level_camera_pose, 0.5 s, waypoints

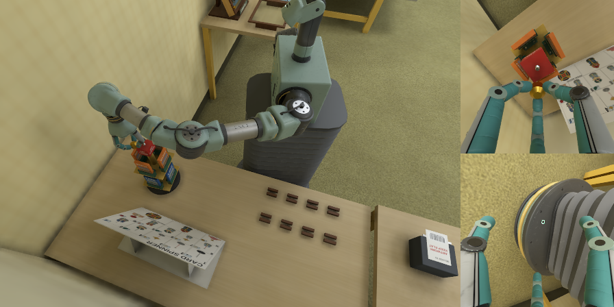R 373 1413 1062, 9 87 -49, -48 -39 -79, 142, tips 0 -82 147, 71 41 147, -71 41 147. L -372 737 514, 0 100 0, 94 0 -33, 22, tips 0 19 146, 16 -9 145, -17 -9 146. Base. Camera 1820, -1 85 53, 100 1 0
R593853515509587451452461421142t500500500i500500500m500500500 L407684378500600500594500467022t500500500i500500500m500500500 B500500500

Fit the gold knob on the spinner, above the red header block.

R593853516 L413684383502600499594498467007t499490496i492506496m510508495
